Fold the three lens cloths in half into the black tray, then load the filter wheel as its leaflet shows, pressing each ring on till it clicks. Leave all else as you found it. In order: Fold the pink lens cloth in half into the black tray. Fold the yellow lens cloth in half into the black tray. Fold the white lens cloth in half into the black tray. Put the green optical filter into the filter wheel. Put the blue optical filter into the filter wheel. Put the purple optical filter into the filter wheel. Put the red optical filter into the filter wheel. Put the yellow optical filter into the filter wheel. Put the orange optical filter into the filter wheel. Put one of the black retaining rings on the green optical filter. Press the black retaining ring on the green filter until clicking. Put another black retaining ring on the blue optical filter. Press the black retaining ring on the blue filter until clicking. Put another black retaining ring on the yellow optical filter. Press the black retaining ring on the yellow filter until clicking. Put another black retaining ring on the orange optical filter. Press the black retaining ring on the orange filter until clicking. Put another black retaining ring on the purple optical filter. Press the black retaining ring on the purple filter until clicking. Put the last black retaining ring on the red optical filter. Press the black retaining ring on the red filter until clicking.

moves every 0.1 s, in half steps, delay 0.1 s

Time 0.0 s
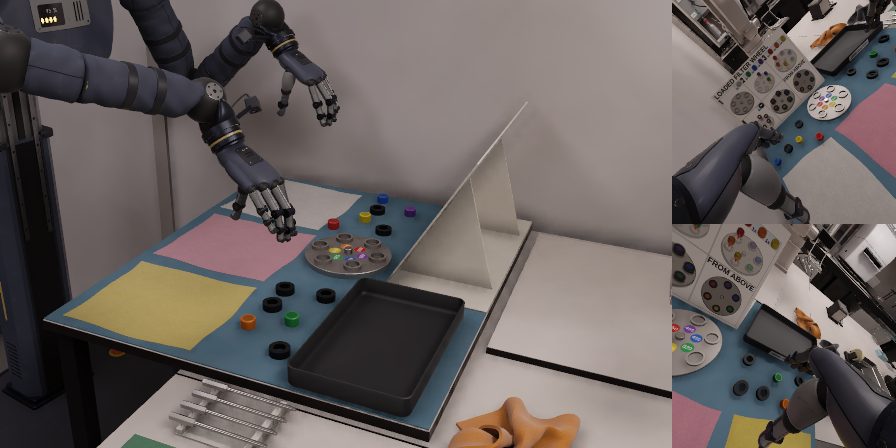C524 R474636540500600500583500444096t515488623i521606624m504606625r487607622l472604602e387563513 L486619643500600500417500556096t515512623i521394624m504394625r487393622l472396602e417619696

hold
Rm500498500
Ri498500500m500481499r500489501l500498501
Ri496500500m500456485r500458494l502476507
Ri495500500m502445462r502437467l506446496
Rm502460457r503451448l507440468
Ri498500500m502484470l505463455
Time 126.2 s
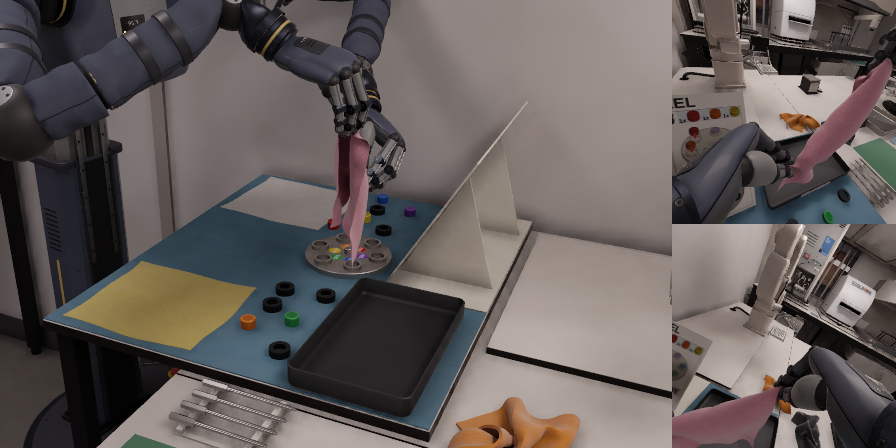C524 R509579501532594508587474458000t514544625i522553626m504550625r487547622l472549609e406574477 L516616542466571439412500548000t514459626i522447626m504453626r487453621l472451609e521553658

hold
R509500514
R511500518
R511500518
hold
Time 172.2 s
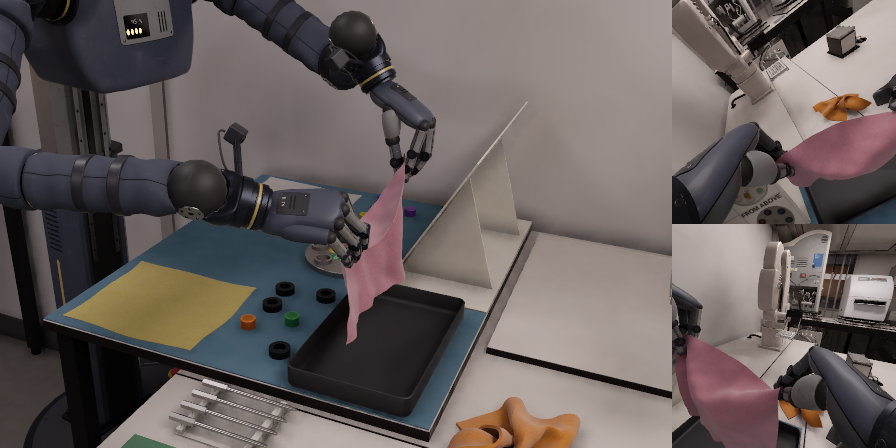C524 R512615478554573541584458465000t513544625i522552626m504551626r487547622l472549609e388591481 L532607524496600492408500540000t516458626i523447626m504451627r487453621l473451610e507585615

R540524485497502500500 L540518485501500498500
R534524485 L536520486
R532522485499502502500 L532518488501500498500
R527518487 L528516490
R524516491 L524514491
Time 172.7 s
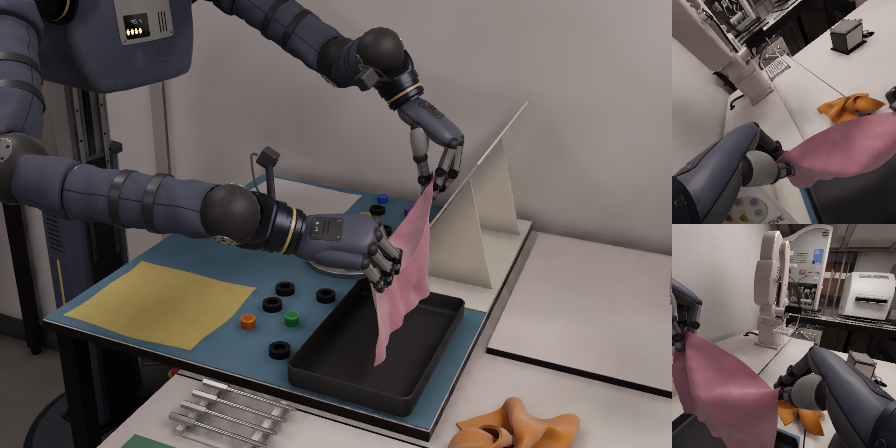C524 R522621474554574540584458464000t513544625i522552626m504551626r487547622l472549609e400593485 L542612520497600493408500540000t516458626i523447626m504451627r487453621l473451610e506583611

R519514493497502500500 L519512493
R517510493 L517510493
R514508493 L514510493501500498500
R511508496 L511508496
R505506497 L507504498
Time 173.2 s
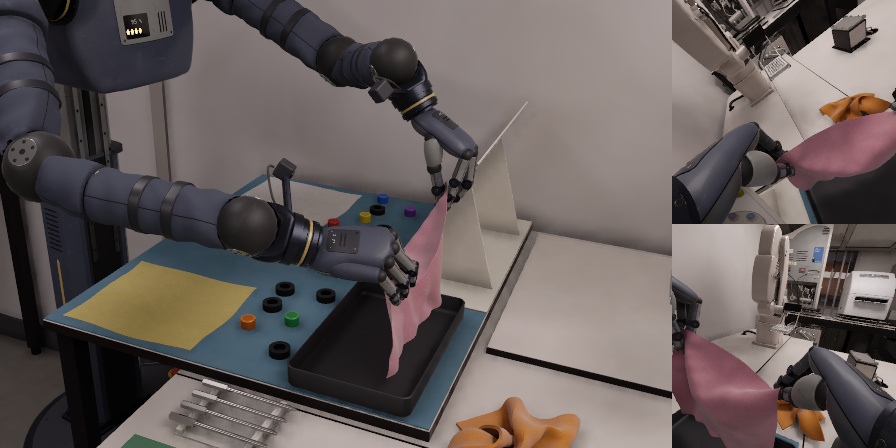C524 R526624472554574539583458464000t513544625i522552626m504551626r487547622l472549609e406593488 L546615519497600494408500540000t516458626i523447626m504451627r487453621l473451610e506583609

hold
R500500500
hold
hold
L500500500
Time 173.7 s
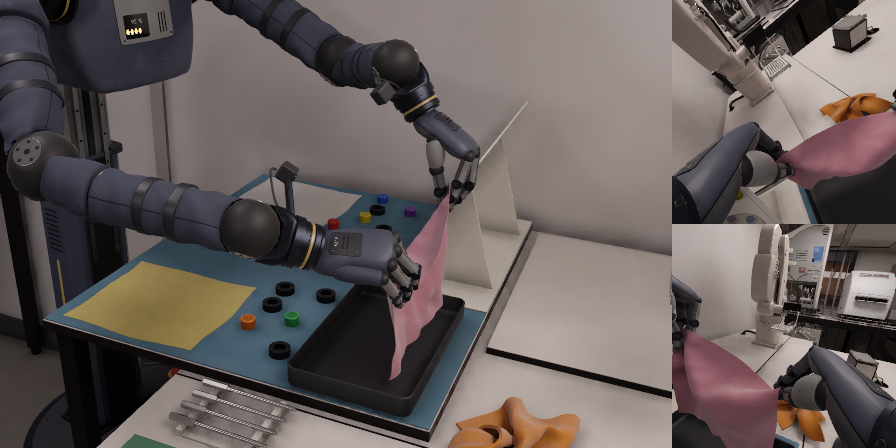C524 R526625472554574539583458464000t513544625i522552626m504551626r487547622l472549609e406594489 L547616518497600494408500540000t516458626i523447626m504451627r487453621l473451610e506583609

hold
hold
hold
hold
hold
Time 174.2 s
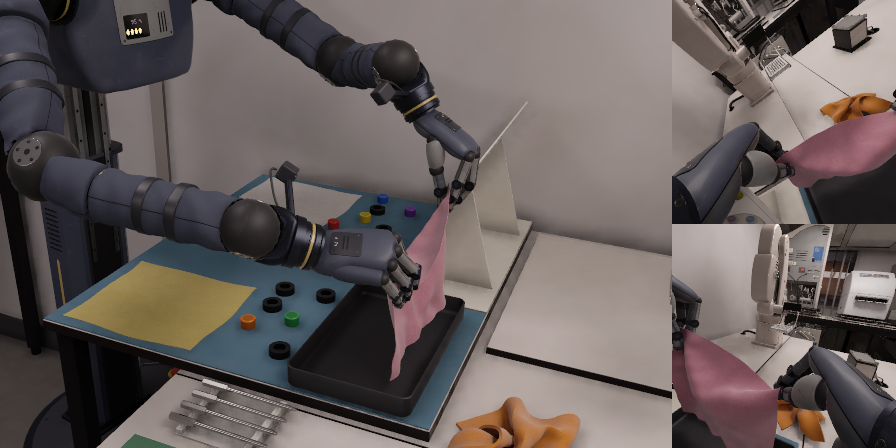C524 R526625472554574539583458464000t513544625i522552626m504551626r487547622l472549609e406593489 L547616518497600494408500540000t516458626i523447626m504451627r487453621l473451610e506583609

hold
hold
hold
hold
hold
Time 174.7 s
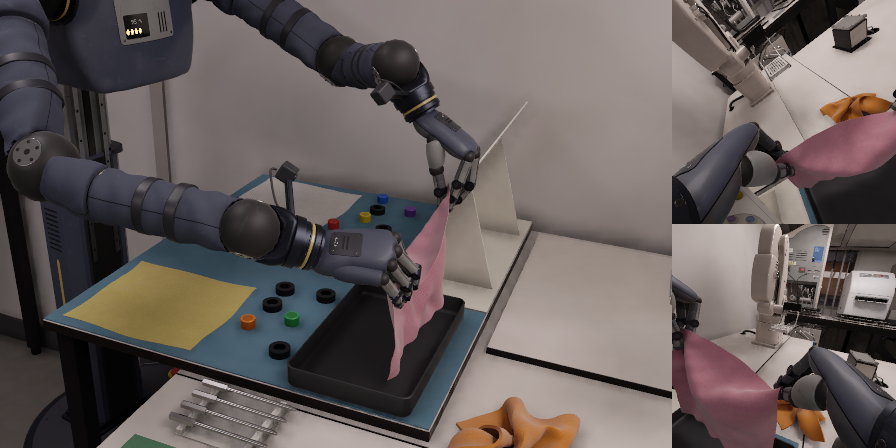C524 R526625472554574539583458464000t513544625i522552626m504551626r487547622l472549609e406593489 L547616518497600494408500540000t516458626i523447626m504451627r487453621l473451610e506583609

hold
hold
hold
hold
hold
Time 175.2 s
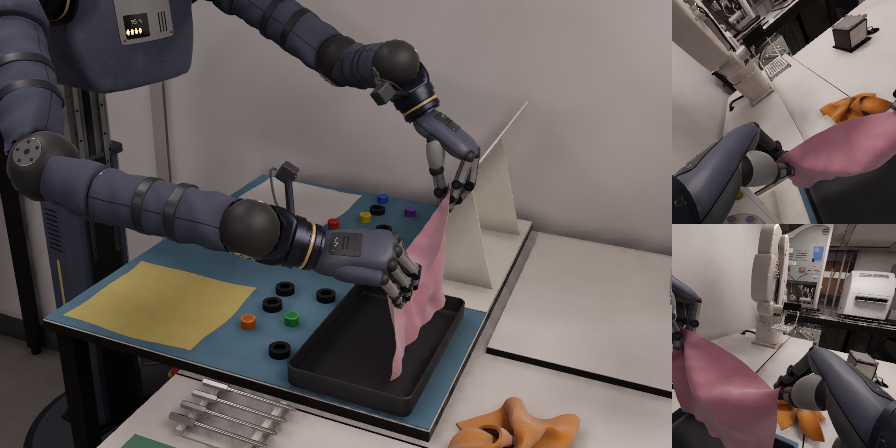C524 R526625472554574539583458464000t513544625i522552626m504551626r487547622l472549609e406593489 L547616518497600494408500540000t516458626i523447626m504451627r487453621l473451610e506583609

hold
hold
hold
hold
hold
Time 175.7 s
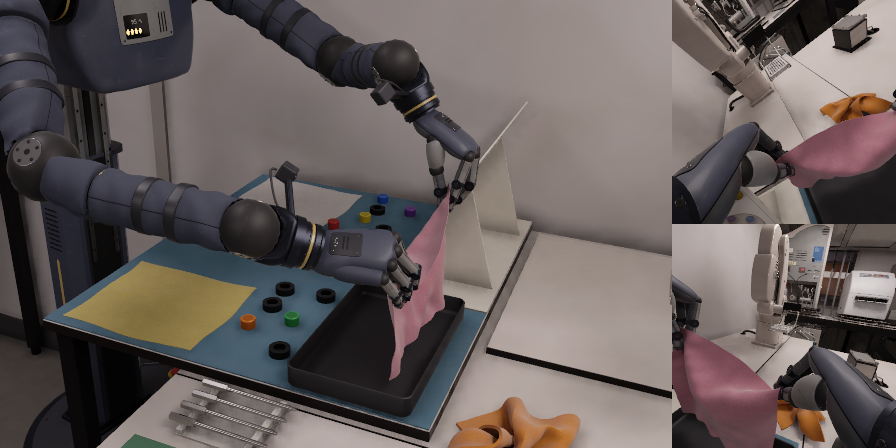C524 R526625472554574539583458464000t513544625i522552626m504551626r487547622l472549609e406593489 L547616518497600494408500540000t516458626i523447626m504451627r487453621l473451610e506583609

hold
hold
hold
hold
hold
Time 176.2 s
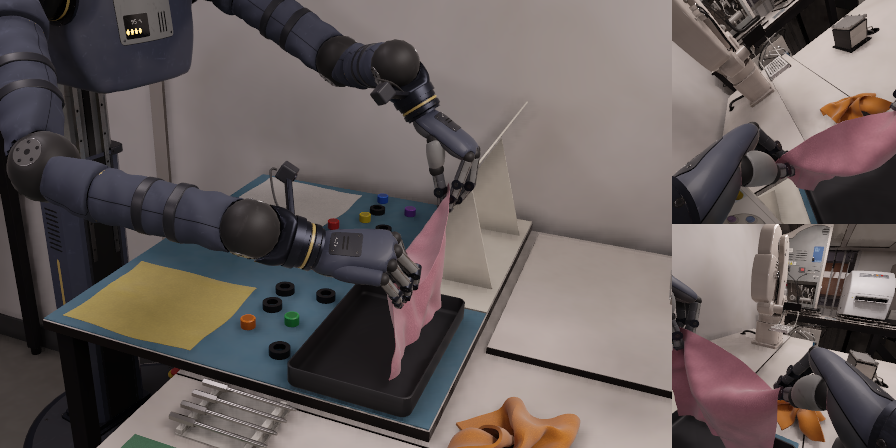C524 R526625472554574539583458464000t513544625i522552626m504551626r487547622l472549609e406593489 L547616518497600494408500540000t516458626i523447626m504451627r487453621l473451610e506583609

hold
hold
hold
hold
hold
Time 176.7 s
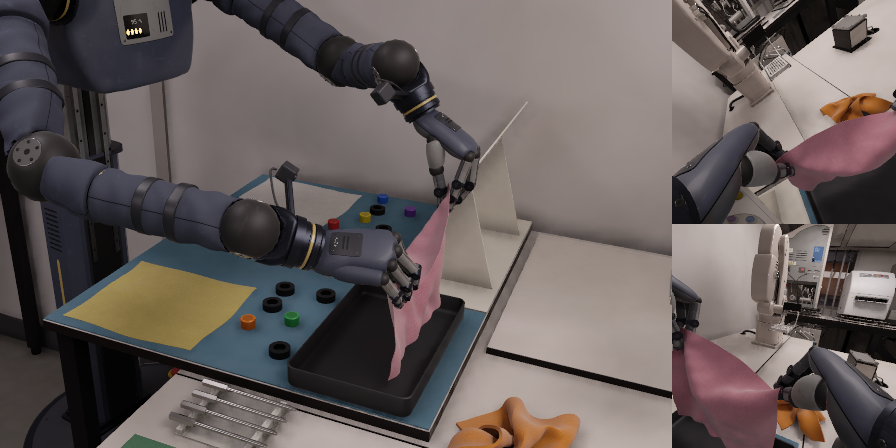C524 R526625472554574539583458464000t513544625i522552626m504551626r487547622l472549609e406593489 L547616518497600494408500540000t516458626i523447626m504451627r487453621l473451610e506583609

hold
hold
hold
hold
hold
